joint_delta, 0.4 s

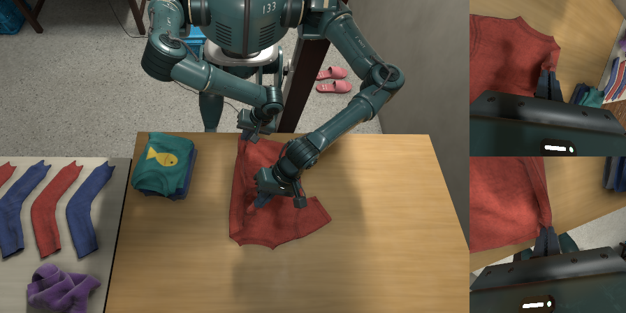R joints 108 -3 -118 98 -73 78 -85, 353 7 50, -1 -30 -95, -5 -95 30, 3. L joints 88 27 -91 79 -91 57 -124, 599 41 108, 31 -40 -86, 0 -91 42, 3. Torso joints 334. Base. Camera 817 -41 859, -43 2 -90, 0 100 2

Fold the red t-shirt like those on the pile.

R485444491446507532498501 L452565510512520463493501 B500500500
